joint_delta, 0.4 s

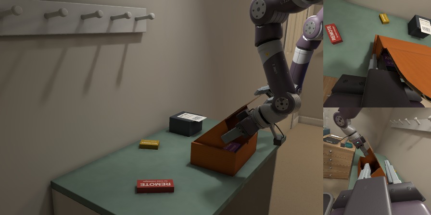R joints 34 62 63 43 -109 -93 -22, 402 -165 217, 25 97 -2, 81 -20 55, 44. L joints -22 68 29 110 18 -75 14, 420 110 127, 76 0 -65, 4 -100 4, 6. Torso joints 902. Base. Camera 55 984 487, 56 -78 -27, -81 -59 2

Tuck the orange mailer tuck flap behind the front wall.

R419557438420419443430493 L500501500499499499501494 B500500500
